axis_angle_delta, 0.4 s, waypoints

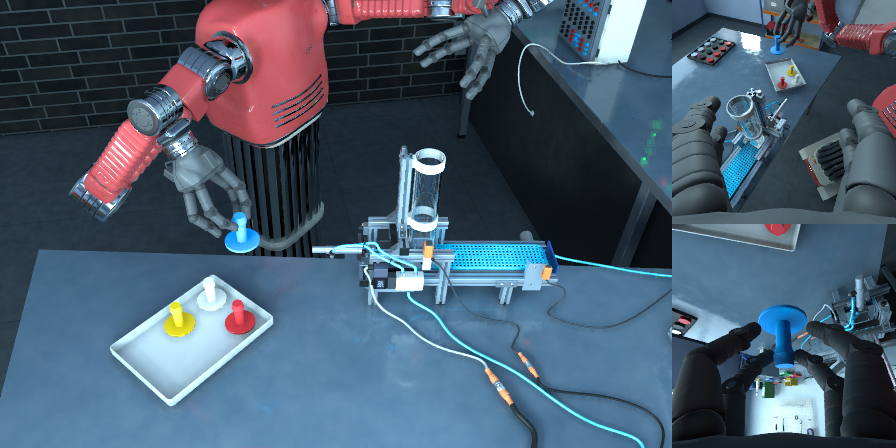R 365 -526 299, 57 6 -82, -10 99 1, 46, tips 18 -31 147, 18 31 147, -18 18 149, -18 -18 150. L 554 -85 468, -36 -77 -53, -91 42 0, 126, tips 18 74 146, 18 -74 147, -18 -74 147, -18 74 147. Camera 1058 -1157 1081, -44 61 -66, 81 58 0

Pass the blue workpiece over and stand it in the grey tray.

right position: -2.0 -6.8 -7.7; rotation: -0.02 0.02 -1.00 18.4; gripper: 4.6; thumb: 0.0 0.0 0.0; index: 0.0 0.0 -0.1; middle: 0.0 -1.3 -0.4; ring: 0.0 1.3 -0.4
left position: 0.0 0.0 0.0; rotation: -0.12 -0.47 0.88 0.1; thumb: 0.0 0.0 0.0; index: 0.0 0.1 0.0; middle: 0.0 0.0 0.0; ring: 0.0 -0.1 0.0
